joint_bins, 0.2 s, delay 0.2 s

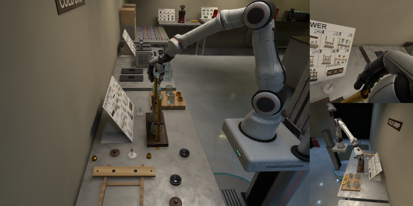R joints 44 16 106 -17 25 9, 526 -440 303, -1 0 -100, 65 -76 0, 31, tips 22 40 176, 34 93 178, 9 92 178, -14 58 94, -31 56 84. Torso joints 553. Base. Camera 618 702 840, -7 -85 -53, -100 6 3

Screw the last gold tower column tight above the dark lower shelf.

135 131 123 173 139 54 57 128 128 128 128 128 128 128 128 128 128 128 128 128 128 128 128 128 128 128
